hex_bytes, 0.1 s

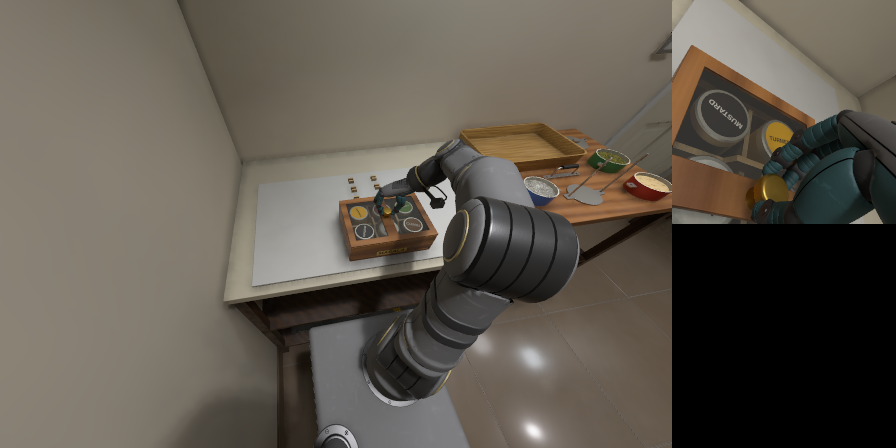R 145 471 427, 0 100 1, -96 -1 30, 17, tips 13 23 104, 21 52 106, 5 54 105. Base. Camera 586, 0 78 63, 100 0 0

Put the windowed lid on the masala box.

800800800800800800B807FF7E180280181B8027FF81D803800800800
